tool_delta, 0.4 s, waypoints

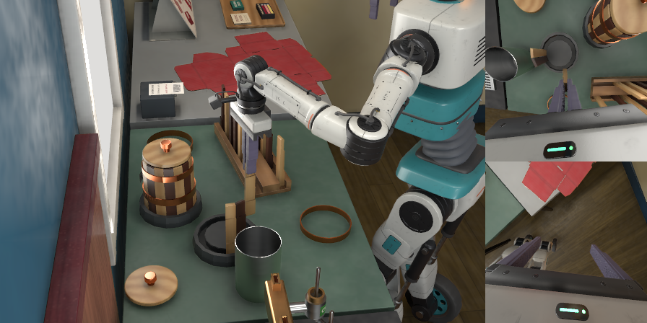R 462 809 2024, 0 100 0, 62 0 78, 128. L 20 921 1291, -1 100 0, -42 -1 91, 7. Base. Camera 1130, 0 57 82, 100 0 0

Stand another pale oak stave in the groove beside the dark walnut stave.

R500500500500500500500 L526451505501500449493 B500500500
